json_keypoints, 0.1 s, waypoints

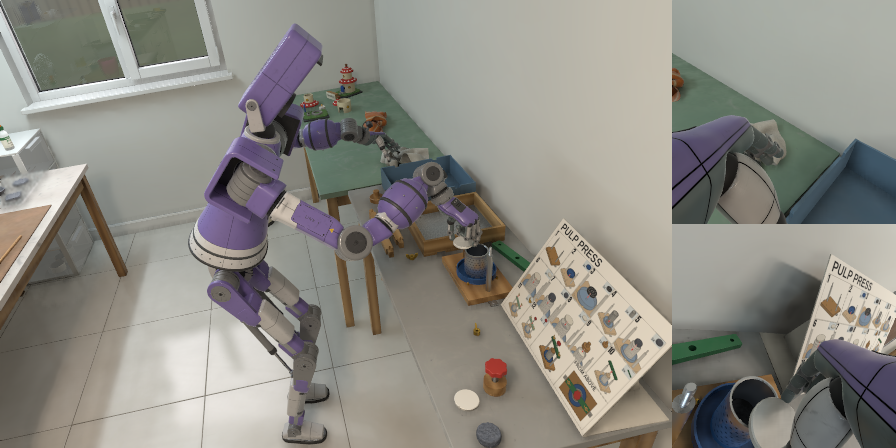R 623 -134 150, 0 -1 -100, 81 -58 1, 36, tips 15 10 124, 16 78 126, 6 44 70, -10 41 63. L 455 520 142, 60 -22 -77, -34 -94 0, 96, tips 15 12 123, 21 -106 124, 4 -106 125, -13 -107 122. Base. Camera 396 -1320 998, -10 84 -54, 99 4 -12
{"right": {"points": [622.8, -132.9, 269.8, 600.6, -117.4, 149.6, 646.0, -150.0, 150.0], "thumb": [14.7, 9.7, 124.1], "index": [15.6, 77.5, 125.6], "middle": [6.2, 43.9, 70.3], "ring": [-9.9, 41.1, 62.8]}, "left": {"points": [383.1, 546.4, 233.5, 435.5, 465.3, 141.6, 475.4, 574.2, 141.5], "thumb": [15.1, 12.0, 123.1], "index": [21.1, -105.7, 124.2], "middle": [4.0, -106.2, 125.3], "ring": [-12.5, -106.9, 121.6]}, "base": [0.0, 0.0, 0.000]}

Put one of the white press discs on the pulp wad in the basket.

{"right": {"points": [653.1, -131.3, 260.3, 637.9, -120.0, 140.1, 671.1, -144.0, 140.6], "thumb": [15.6, 13.1, 124.1], "index": [15.3, 74.4, 125.2], "middle": [6.1, 43.9, 71.1], "ring": [-9.8, 41.1, 62.7]}, "left": {"points": [383.5, 545.5, 233.3, 436.0, 464.9, 141.0, 475.9, 573.9, 141.5], "index": [21.1, -105.6, 124.2], "middle": [3.9, -106.2, 125.3], "ring": [-12.6, -106.9, 121.5]}}
